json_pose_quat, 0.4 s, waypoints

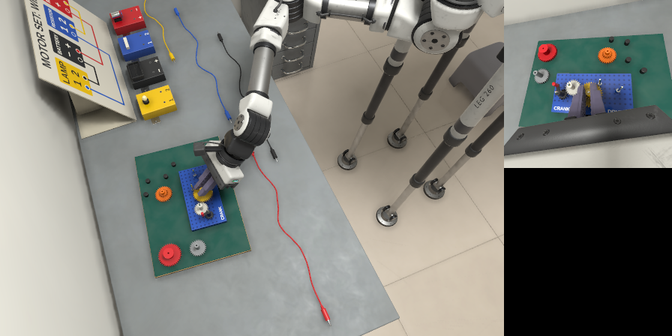R 885 21 862, 66 1 -76, 3 -100 1, 10. Base. Camera 938 431 1756, -19 -40 -89, -89 46 -2
{"arm": {"position": [0.885, 0.021, 0.862], "rotation": [0.000, 0.937, 0.018, 0.350], "gripper": 0.010}, "base": [0.000, 0.000, 0.000]}

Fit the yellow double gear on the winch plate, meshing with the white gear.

{"arm": {"position": [0.885, 0.021, 0.856], "gripper": 0.000}}
